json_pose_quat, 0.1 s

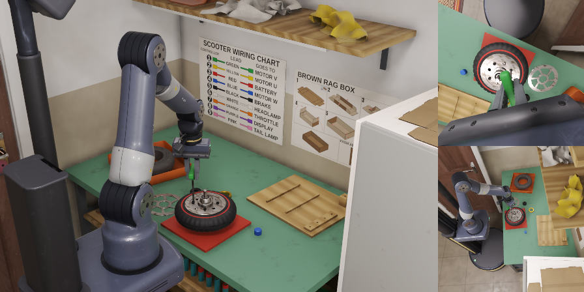R 395 133 188, 1 0 -100, -64 77 0, 15. Base. Camera -595 -1011 1060, 62 64 -45, 72 -70 -1
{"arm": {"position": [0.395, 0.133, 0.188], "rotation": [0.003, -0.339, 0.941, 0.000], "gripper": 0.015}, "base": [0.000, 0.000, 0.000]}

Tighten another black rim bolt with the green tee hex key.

{"arm": {"position": [0.393, 0.134, 0.188], "rotation": [0.004, -0.551, 0.834, -0.002], "gripper": 0.000}}
